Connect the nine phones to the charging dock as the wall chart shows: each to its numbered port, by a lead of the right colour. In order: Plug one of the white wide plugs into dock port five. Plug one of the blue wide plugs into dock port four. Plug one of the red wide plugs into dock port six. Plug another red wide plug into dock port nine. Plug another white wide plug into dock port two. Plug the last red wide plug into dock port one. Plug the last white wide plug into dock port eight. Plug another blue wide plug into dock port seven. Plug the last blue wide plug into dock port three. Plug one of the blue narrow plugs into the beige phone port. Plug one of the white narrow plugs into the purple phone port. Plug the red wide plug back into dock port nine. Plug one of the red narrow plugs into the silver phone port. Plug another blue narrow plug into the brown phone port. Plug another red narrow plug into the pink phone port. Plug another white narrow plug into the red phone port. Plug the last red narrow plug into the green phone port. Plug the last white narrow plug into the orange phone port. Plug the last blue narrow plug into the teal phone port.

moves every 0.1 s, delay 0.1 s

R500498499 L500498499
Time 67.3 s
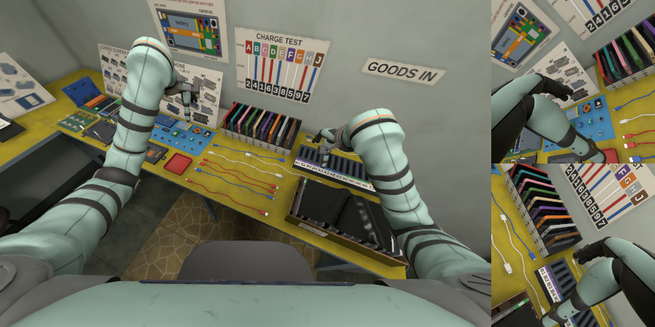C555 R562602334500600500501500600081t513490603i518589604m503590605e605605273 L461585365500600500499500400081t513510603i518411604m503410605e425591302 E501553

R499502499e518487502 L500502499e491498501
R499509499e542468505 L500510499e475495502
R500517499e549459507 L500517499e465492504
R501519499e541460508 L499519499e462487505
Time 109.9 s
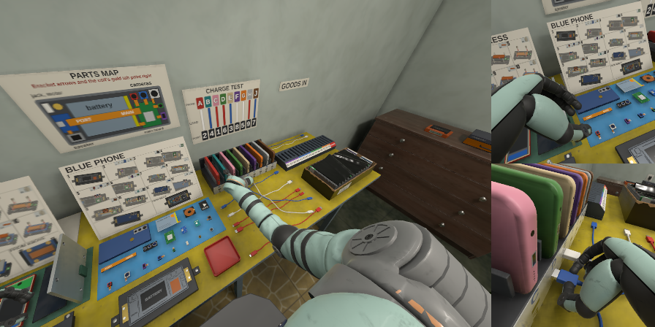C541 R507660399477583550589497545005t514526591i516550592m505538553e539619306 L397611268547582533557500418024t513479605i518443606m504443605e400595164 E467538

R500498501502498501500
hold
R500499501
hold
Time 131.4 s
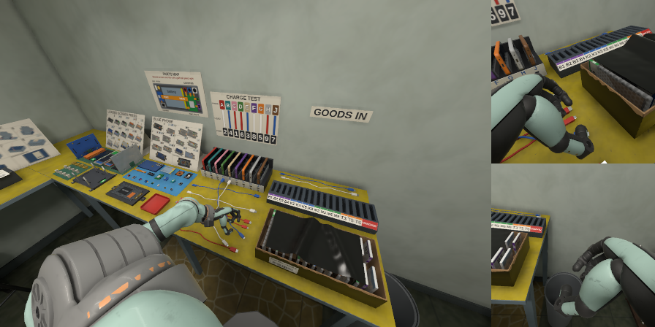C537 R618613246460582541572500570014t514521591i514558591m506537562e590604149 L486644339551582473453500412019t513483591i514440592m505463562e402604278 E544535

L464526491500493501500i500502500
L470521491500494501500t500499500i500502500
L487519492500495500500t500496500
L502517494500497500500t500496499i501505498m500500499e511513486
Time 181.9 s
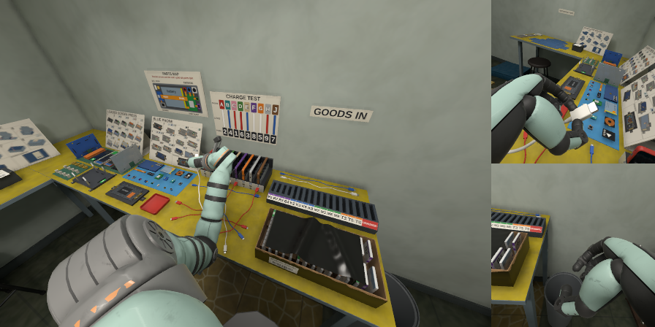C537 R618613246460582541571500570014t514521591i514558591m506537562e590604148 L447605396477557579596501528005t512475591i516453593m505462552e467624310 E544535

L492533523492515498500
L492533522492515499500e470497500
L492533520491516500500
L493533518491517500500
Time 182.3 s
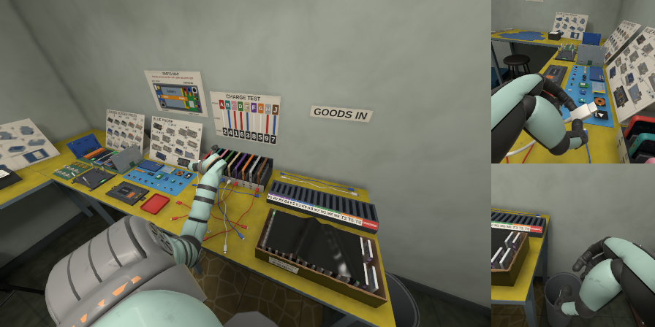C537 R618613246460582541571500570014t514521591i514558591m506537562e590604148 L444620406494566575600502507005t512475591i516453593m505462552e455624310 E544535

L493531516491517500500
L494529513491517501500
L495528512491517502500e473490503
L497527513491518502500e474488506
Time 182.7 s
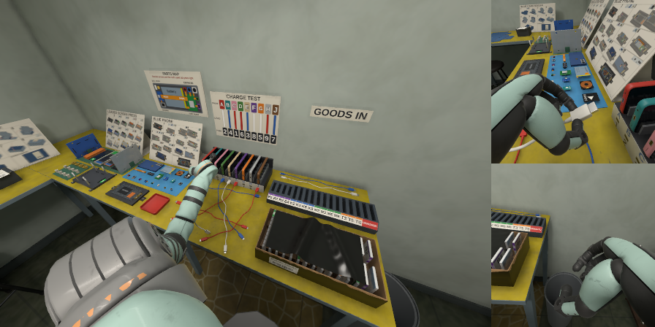C537 R618613246460582541571500570014t514521591i514558591m506537562e590604148 L441635413510576564598503482005t512475591i516453593m505462552e444621310 E544535

L497528514492516502500e481488509
L499528515494512502500e490488512
L501526515495510501500
L502523515495510501500
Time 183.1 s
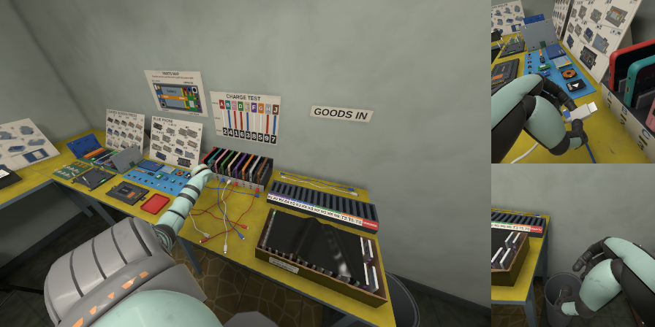C537 R618613246460582541571499570014t514521591i514558591m506537562e590604148 L441650420520583552592503461005t512475591i516453593m505462552e436615315 E544535

L502519513496509502500
L501515509496509502500
L501513508497507502500
L501513509499504501500
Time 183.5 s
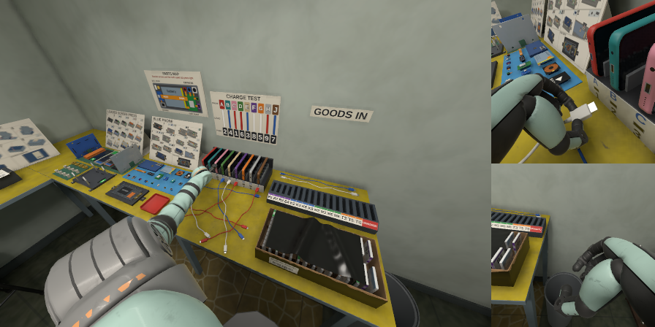C537 R618613246460582541572500570014t514521591i514558591m506537562e590604148 L441657424523587545587502451005t512475591i516453593m505462552e436612320 E544535

L503511509
L503508508
L502504506t503483490i503518488
L501500502t503487493i503514491
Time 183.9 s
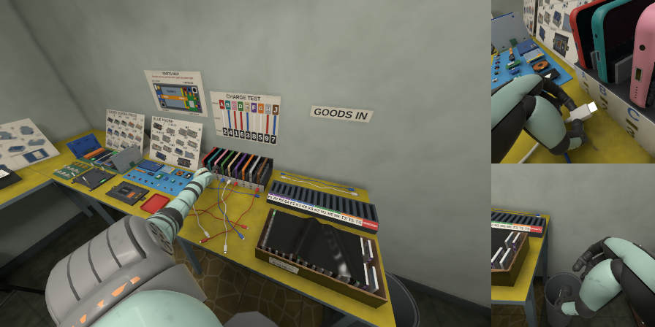C537 R618613246460582541572500570014t514521591i514558591m506537562e590604148 L442662428524587544586503449005t512475591i516453593m505462552e440609325 E544535

Lt502491495i502511494
hold
hold
hold
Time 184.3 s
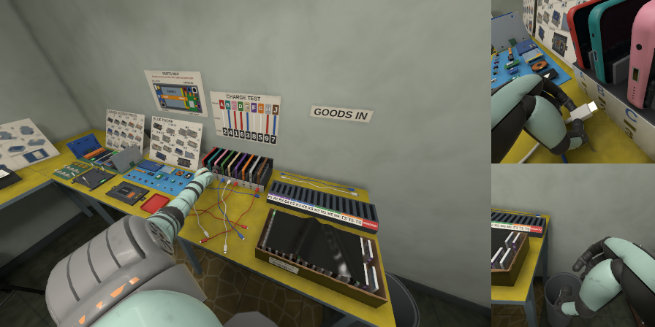C537 R618613246460582541571500570014t514521591i514558591m506537562e590604148 L442663429523587544586503449005t513475591i515452593m505462552e441609325 E544535

L502500502500495498500
L504500505501491496500
L503500503501493497500
L501499501
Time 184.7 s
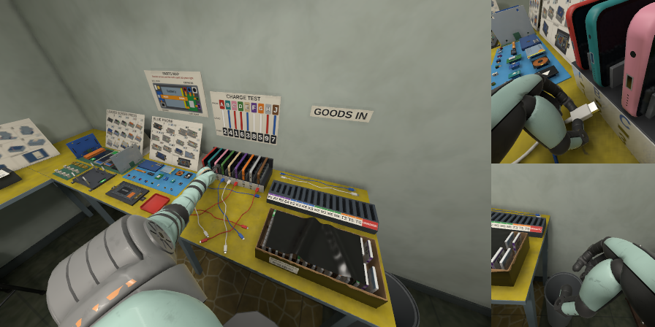C537 R618613246460582541572500570014t514521591i514558591m506537562e590604148 L443663430523586546590500456005t513475591i515452593m505462552e445608328 E544535

L500498501
L500498502
L500499501
L500501500
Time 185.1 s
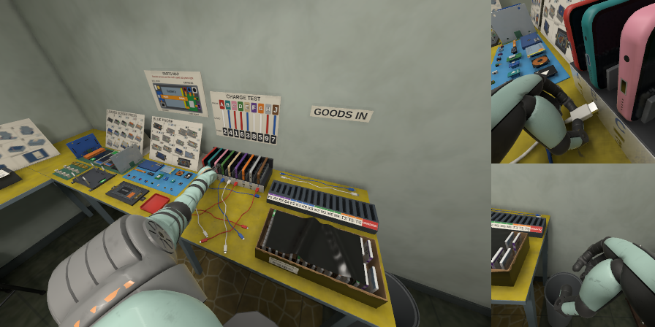C537 R618613246460582541571500570014t514521591i514558591m506537562e590604148 L444663431523586547590500457005t513475591i515452593m505462552e446607329 E544535

L499500500
L498499501
L498499501499499500500
L498498500498497500500
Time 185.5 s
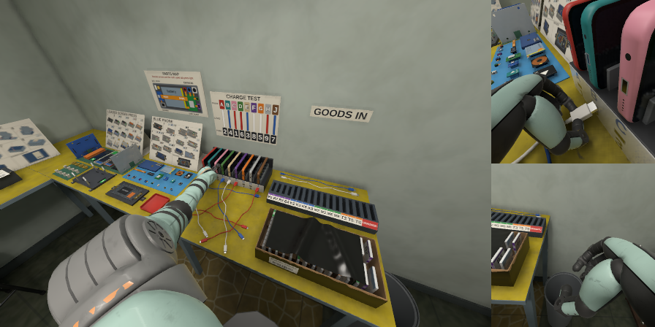C537 R618613246460582541571500570014t514521591i514558591m506537562e590604149 L443664432523586546590500457005t513475591i515452593m505462552e447607330 E544535

L500496499498493501500
L502495498498489501500t502488494i503513492
L503496498501488500500t502486493i503515491
L503497499504490499500t503485492i504517489
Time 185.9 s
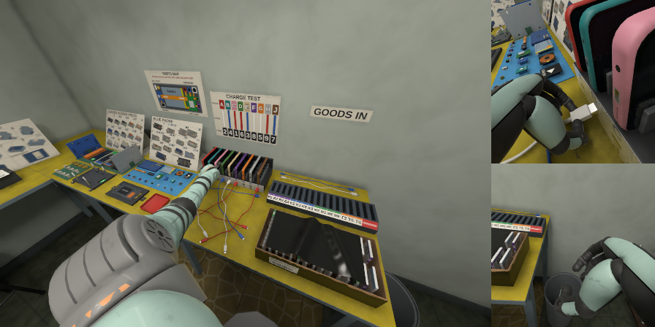C537 R618613246460582541572500570014t514521591i514558591m506537562e590604148 L444663431516587548595499470005t512475591i515452593m505462552e451606332 E544535

L502496500502496499500t503483490i504518487
L501495501499502500500t504482490i504520486
Lt505481489i505520485
Lt505481489
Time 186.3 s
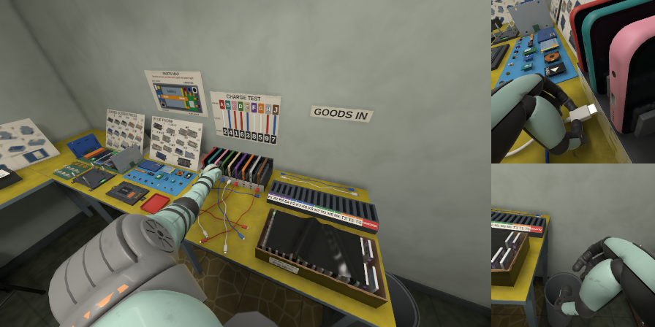C537 R618613246460582541571499570014t514521591i514558591m506537562e591604148 L444662431515586548596499472005t511474591i515452594m505462552e452606332 E544535

hold
hold
Lt506475483i506525478m500500501
Lt507474482i507526476
L501497501502498500500t507474481
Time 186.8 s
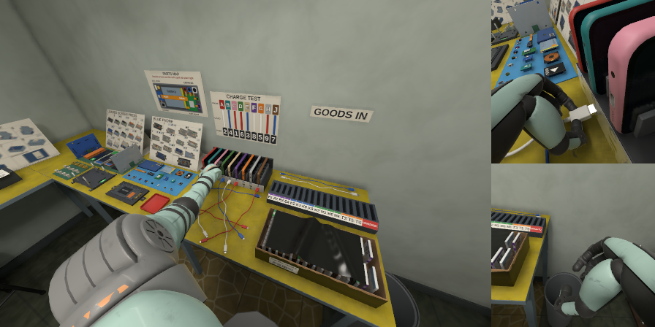C537 R618613246460582541571500570014t514521591i514558591m506537562e591604149 L444662431515586548596499472005t511474591i515452594m505462552e452606332 E544535

L502496503503496499500i507527475
L502496504503496499500
L503496505504496499500
L503496505504496498500
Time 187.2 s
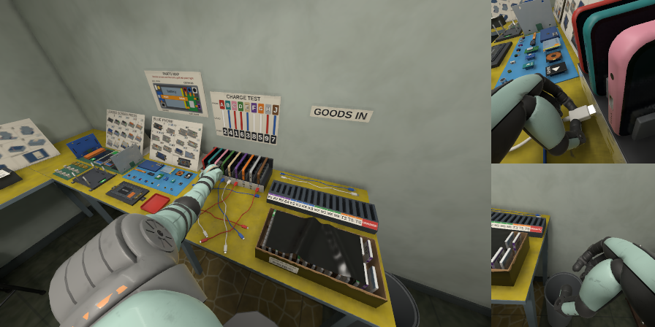C537 R618613246460582542572499570014t514521591i514558591m506537562e590604149 L444662432513584552597499476004t510473590i515451594m505462553e454605333 E544535

L503496506503496498500
L503496507502497499500
L503495508
hold
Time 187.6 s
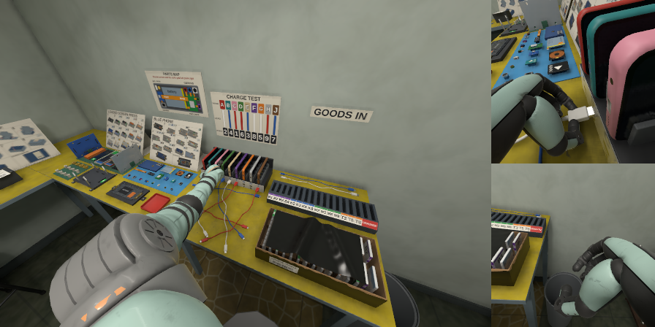C537 R618613246460582542572499570014t514521591i514558591m506537562e591604149 L445662433513583555598498481004t508472590i515451594m505462553e456605334 E544535

hold
hold
L503497507502499500500
L503496508503497500500
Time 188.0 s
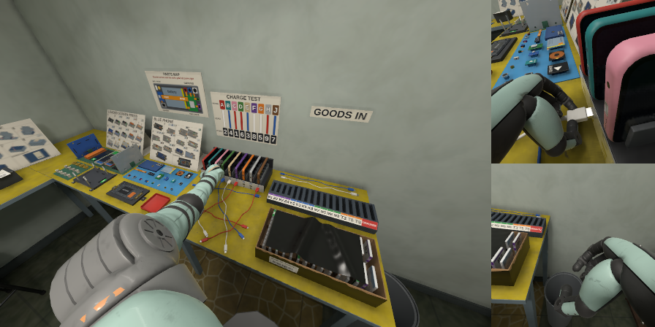C537 R618613246460582542572499570014t514521591i514558591m506537562e591604149 L445662434513582555598497481003t507472589i515451594m505462553e456604335 E544535

L503496508504497499500t511476484
L503496507504497499500
hold
hold
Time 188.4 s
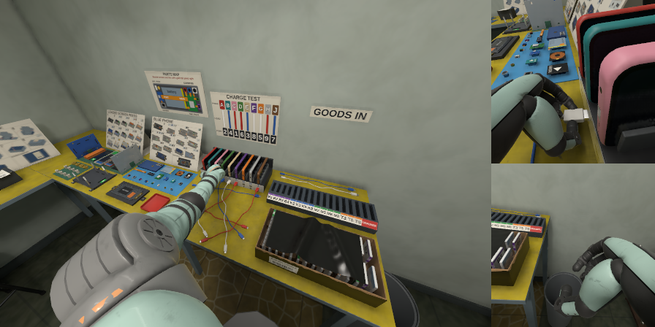C537 R618613246460582542572499570014t514521591i514558591m506537562e590604149 L445661435511580560599497486003t506472590i515451594m505462553e458603336 E544535

hold
hold
L502498505502500500500
L502498506503500499500
L502498506504499499500
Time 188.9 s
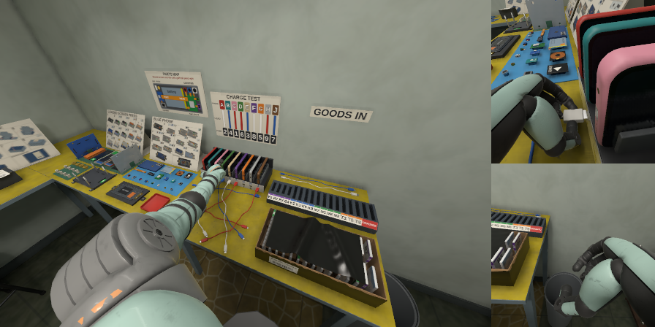C537 R618613246460582542572499570014t514521591i514558591m506537562e590604149 L446661435511579561599497486003t506472590i515451594m505462553e458603336 E544535

L502498506504499499500
L502498506503500499500
hold
hold
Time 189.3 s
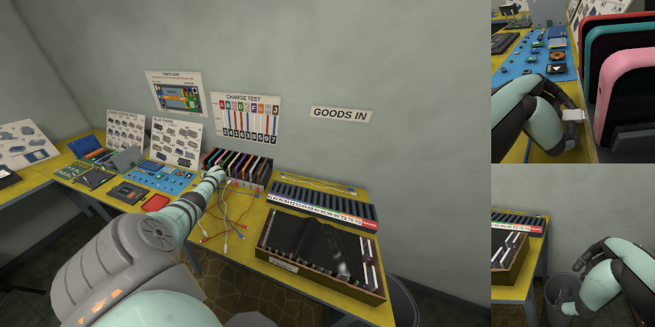C537 R618613246460582542572499570014t514521591i514558591m506537562e590604149 L446661436512576564599496487003t506472589i515451594m505462553e458603336 E544535

L501497506501500500500
L502498507
hold
hold
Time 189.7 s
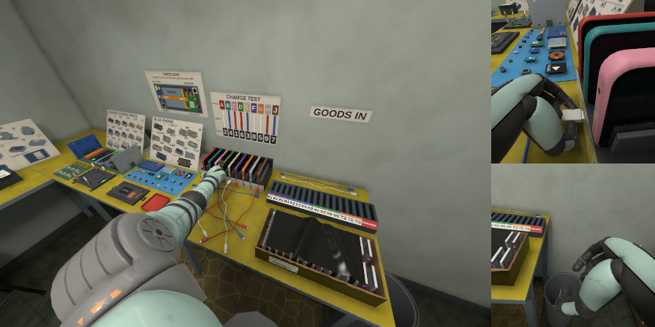C537 R618613246460582542572499570014t514521591i514558591m506537562e590604150 L446661436512576564599495487003t505471589i515451594m505462553e458603337 E544535

L501498506501500500500
hold
hold
L501498503t510481489i505523482
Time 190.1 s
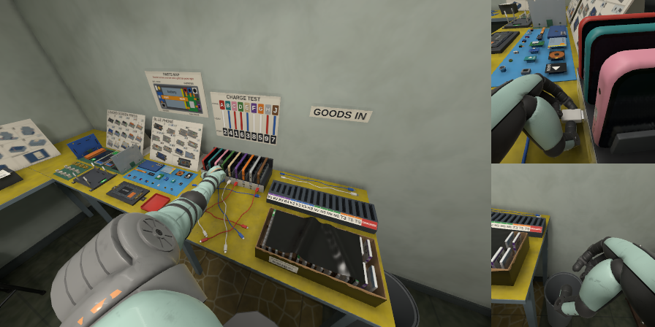C537 R618613246460582542572499570014t514521591i514558591m506537562e590604150 L446661436512575565599495487003t505471589i515451594m505462553e458603337 E544535

L500498500500500500500t504493497i502509495
Lt500501500i499500500
L500498500499501501500t499501500i499499500
L498499495497506502500t499502500i499498500
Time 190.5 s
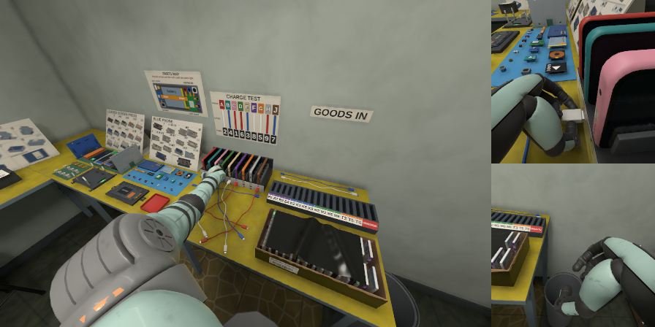C537 R618613246460582541571500570014t514521591i514558591m506537562e590604148 L446661435512576564599495486004t505472589i515449595m505462553e457604334 E544535

L496499489495512503500t500503500i500498500
L494499486495514504500t502506500i500494499m500500501
L494498486495514505500t506506501i500494497m500501504
L496498491497509503500t507502501i500497497m500500505
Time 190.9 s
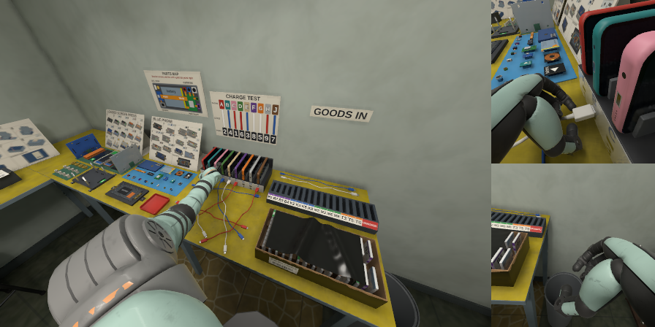C537 R618613246460582541571500570014t514521591i514558591m506537562e590604148 L444662430519582555595499468012t506478589i514444594m505462554e447610326 E544535

Lt507499501i500500498m500500505
Lt505497500i500502499m500500505
Lt503498500m500501504
L500498499t502498500i500503500m500501503
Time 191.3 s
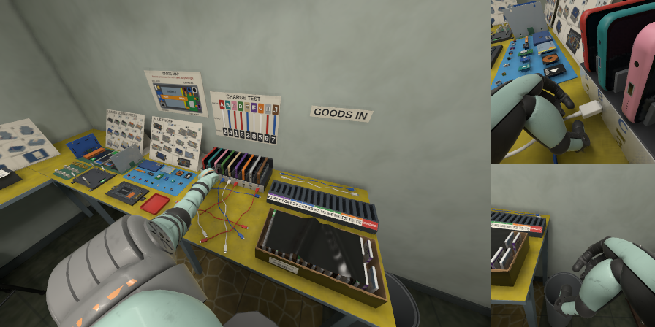C537 R618613246460582541571500570014t514521591i514558591m506537562e590604148 L444662429520582553594500466010t514477590i514445591m505463560e446611325 E544535

Lt501497500i500505500m500501502
L500497498t501497500i501505500
Lt500497500i500505500
L500498500t500497500i500504500
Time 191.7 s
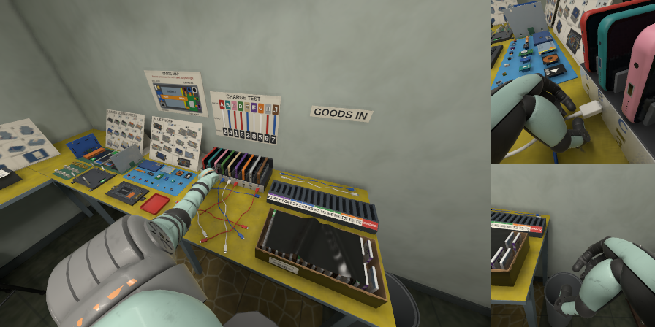C537 R618613246460582541571500570014t514521591i514558591m506537562e590604148 L444661429520582554594500466005t515474590i515449592m505464562e446611325 E544535

L501499501500499500500
L502498502500497500500t500498500
L502498502500496500500t500497500
L502498502500497500500t500500499i500503499
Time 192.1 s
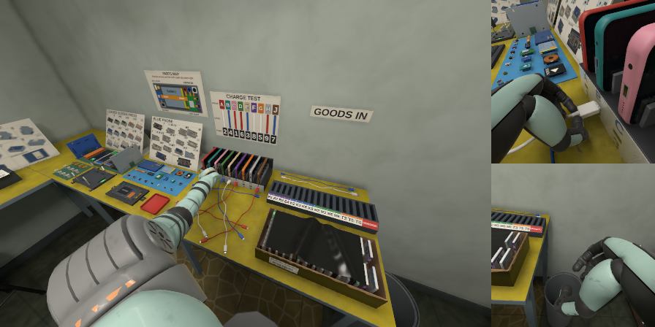C537 R618613246460582541572500570014t514521591i514558591m506537562e590604148 L444662429518582554595500469001t515472591i515452592m505464562e447610326 E544535

L503498503500497500500t501493496i502509495m500500498
L504498504500497500500t502488492i503514491m500500497
L504498505t502486492i503515491
L503499505t502487493i503513493m500500497
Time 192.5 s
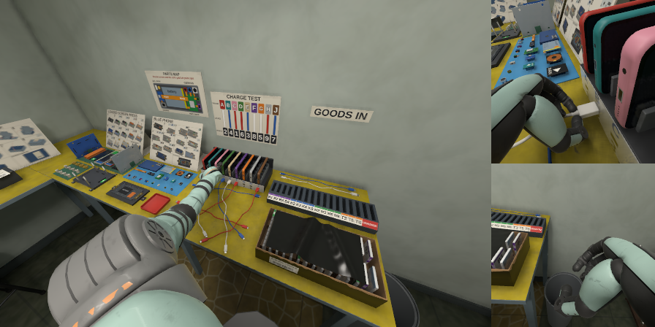C537 R618613246460582542572499570014t514521591i514558591m506537562e591604149 L445662431516582554596500473000t514471590i516453591m505464560e451609329 E544535

L503498505m500500497
Lt502488494
Lt502489494i503512494m500500497
Li502511494
Lt502490495i502510495
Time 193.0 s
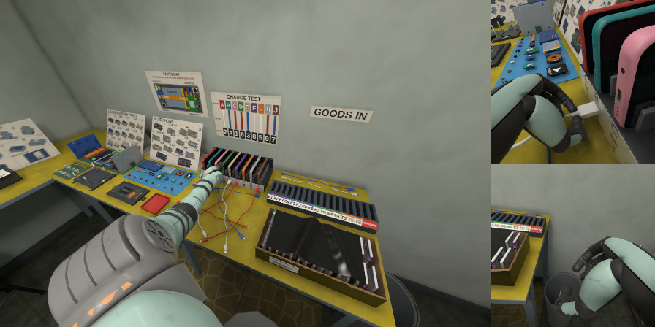C537 R618613246460582542572499570014t514521591i514558591m506537562e591604149 L445662431515582555596500473000t514471590i515453591m505464556e451609330 E544535

L502498502t501494497i501506497m500500501
L500498500t500501499i499497499m500500504
L500498500500500500500t499507500i499490500m500500505
L500497499t499508501i498489501m500500505
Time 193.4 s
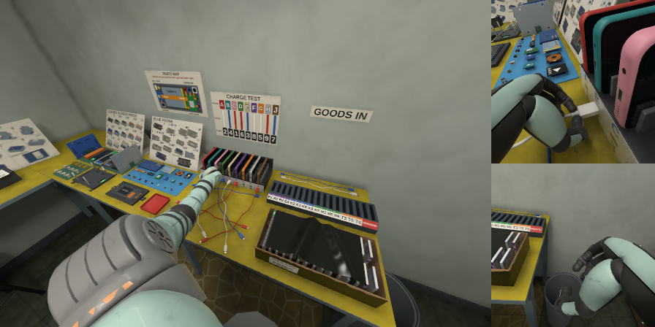C537 R618613246460582541571500570014t514521591i514558591m506537562e591604148 L445662430516582555596500473001t515472590i516452590m505464558e450609328 E544535

L499488492t499507501i498489502m500500504e489505492
L498478485500501500500t500503500i499495501
L500471481500506500500i500499500
L504468479500511500500i500501500
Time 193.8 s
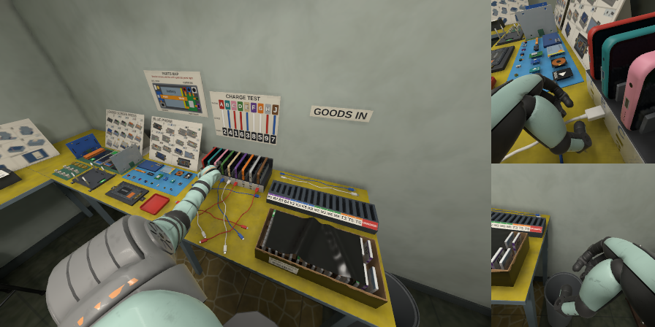C537 R618613246460582541571500570014t514521591i514558591m506537562e590604148 L445654425517582554595500469014t514479591i514441592m505464562e443613321 E544535

L509468479500515500500
L512469480500518500500i500501500e472502481
L514470480500519500500
L515471480500519500500
